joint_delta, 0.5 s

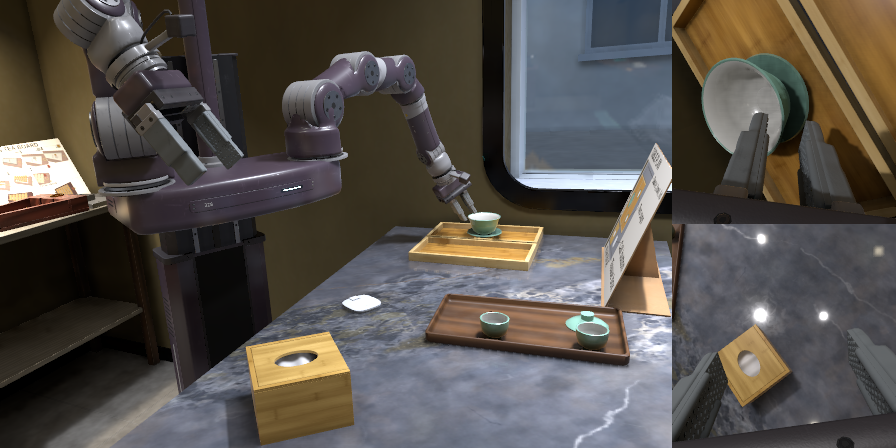R joints 17 2 4 129 54 38 80, 416 -178 417, 43 39 -81, 67 -74 0, 94. L joints 107 68 12 69 71 18 -11, -39 751 92, 17 46 -87, -27 -83 -49, 26. Torso joints 779. Base. Camera 1040 -410 503, -81 52 -26, 56 83 -8

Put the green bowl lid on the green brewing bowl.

R500499503499501500499500 L413390583610636497473503 B500500500
